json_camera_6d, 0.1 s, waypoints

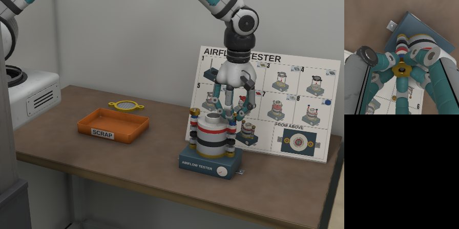R 162 -1 1299, -2 91 40, -72 -29 62, 22, tips 0 -18 146, 18 -6 146, 12 15 146, -10 16 146, -18 -5 146. Camera 690, 2 -91 -40
{"arm": {"position": [0.162, -0.001, 1.299], "rotation": [-0.689, 0.278, -0.670, -0.725, -0.294, 0.623], "gripper": 0.022, "thumb": [0.000, -0.018, 0.146], "index": [0.018, -0.006, 0.146], "middle": [0.012, 0.015, 0.146], "ring": [-0.010, 0.016, 0.146], "little": [-0.018, -0.005, 0.146]}}

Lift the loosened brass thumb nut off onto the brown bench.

{"arm": {"position": [0.163, -0.002, 1.299], "rotation": [-0.119, 0.396, -0.911, -0.993, -0.073, 0.098], "gripper": 0.008, "thumb": [0.000, -0.005, 0.138], "index": [-0.001, 0.001, 0.134], "middle": [0.000, -0.003, 0.134], "ring": [-0.001, 0.001, 0.135], "little": [0.002, 0.003, 0.134]}}
